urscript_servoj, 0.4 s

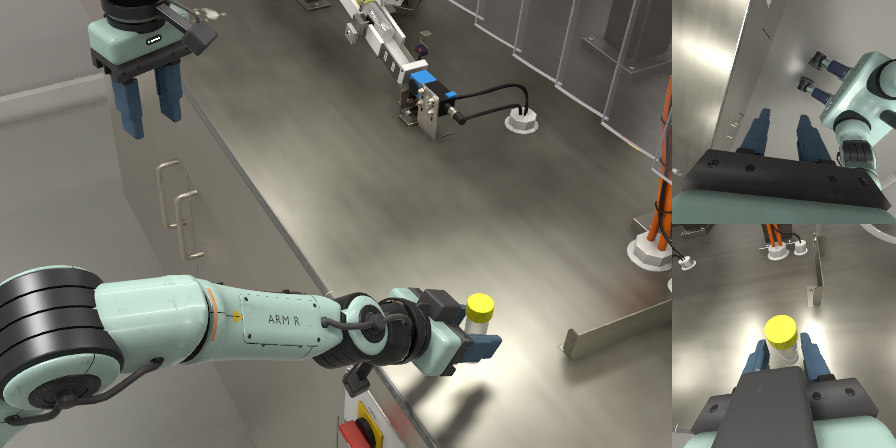R joints -4 18 -7 97 -72 -2 50, 558 -226 42, 83 12 -54, 14 -99 -1, 46. L joints -46 13 -5 64 -21 107 140, 291 61 245, 0 0 -100, -96 -26 0, 39. Torso joints 236. Camera 83 -758 825, 36 65 -67, 89 -46 2
servoj([-0.0749, 0.3205, -0.1275, 1.6895, -1.2492, -0.0420, 0.8794]) # right
rq_move(130) # right
servoj([-0.8114, 0.2338, -0.0821, 1.1215, -0.3729, 1.8732, 2.4425]) # left
rq_move(148) # left
set_torso([0.236])

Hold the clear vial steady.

servoj([-0.4016, 0.3712, -0.5683, 1.7301, -0.9768, -0.2240, 0.7103]) # right
servoj([-0.8113, 0.2338, -0.0821, 1.1202, -0.3727, 1.8739, 2.4422]) # left
